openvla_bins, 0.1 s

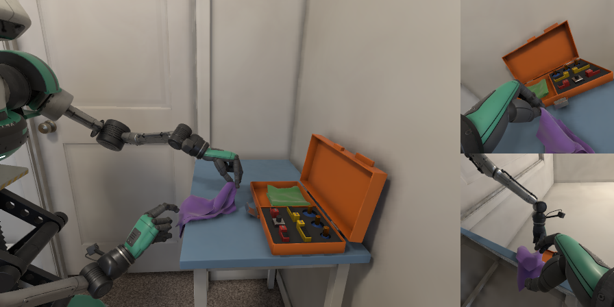R -173 201 736, 65 6 76, 22 -97 -11, 65, tips 15 7 125, 23 86 125, 6 87 125, -10 40 66, -21 39 59. L 15 95 786, 34 93 14, -93 36 -7, 0, tips 15 -42 125, 24 -51 126, 6 -48 126, -10 -43 56, -22 -42 51. Base. Camera 1175, 3 -95 -31

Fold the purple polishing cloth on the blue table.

130 127 130 128 128 128 173 128 128 128 128 128 128 128 128 128 128 128 128 128 128 128 128 128 128 128 128 128 0 128 128 128 128 128 128 128 128 128 128 128 128 128 128 128 128 128 128
